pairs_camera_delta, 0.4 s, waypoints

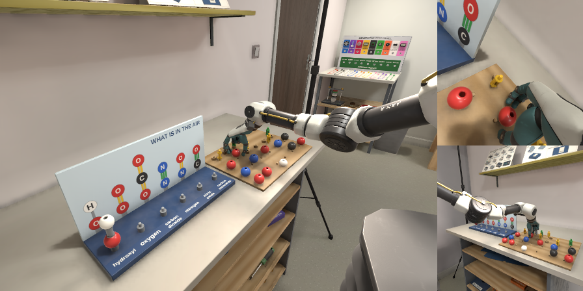R 76 28 1000, 1 89 46, -90 -19 39, 48, tips 14 15 124, 24 78 125, 6 78 125, -10 40 66, -21 40 60. Base. Camera 520, -2 -89 -46

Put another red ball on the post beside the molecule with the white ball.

position x=+0 y=+1 z=+1 rotation rx=+0.0 ry=+0.0 rz=+0.0 grip=-18 thumb thumb_x=+1 thumb_y=+12 thumb_z=+0 index index_x=+0 index_y=-12 index_z=+0 middle middle_x=+0 middle_y=-11 middle_z=+0 ring ring_x=+0 ring_y=+0 ring_z=-1 little little_x=-1 little_y=+0 little_z=+0 | base forward=+0 left=+0 turn_left=+0.0
